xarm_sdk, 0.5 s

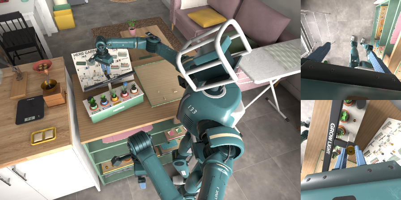R 542 -462 309, 2 -2 -100, 84 -54 2, 24. L 339 250 397, 0 0 -100, 0 -100 0, 110. Base. Camera 319 583 1174, -3 -66 -75, -100 7 -2
right.set_servo_cartesian([542.1, -462.1, 308.9, 178.6, 0.2, 57.1])
right.set_gripper_position(183)
left.set_servo_cartesian([339.3, 250.0, 396.6, -180.0, 0.0, 0.0])
left.set_gripper_position(850)
base.move(0.0, 0.0, 0.0)

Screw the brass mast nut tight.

right.set_servo_cartesian([542.0, -462.4, 308.9, 179.0, -1.4, -2.1])
right.set_gripper_position(0)
left.set_servo_cartesian([339.4, 250.0, 396.6, -180.0, 0.0, 0.0])
